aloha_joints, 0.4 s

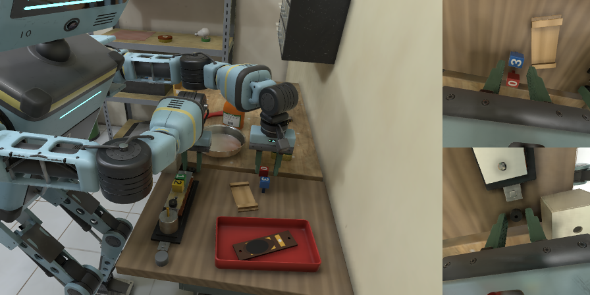R joints 116 -3 -89 88 86 -91 -6, 432 98 19, 0 -1 -100, -99 -10 0, 31. L joints 124 3 -90 43 93 -93 -45, 659 61 84, 0 0 -100, -100 -9 0, 39. Torso joints 362. Base. Camera 655 -587 563, -16 82 -55, 97 22 4
[2.170, 0.045, -1.568, 0.744, 1.619, -1.625, -0.782, 0.35, 2.030, -0.044, -1.561, 1.529, 1.503, -1.590, -0.101, 0.29, 0.362, 0.000, 0.000, 0.000]

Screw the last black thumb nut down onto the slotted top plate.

[2.170, 0.045, -1.568, 0.744, 1.619, -1.625, -0.782, 0.35, 2.027, -0.044, -1.563, 1.529, 1.500, -1.589, -0.092, 0.14, 0.362, 0.000, 0.000, 0.000]
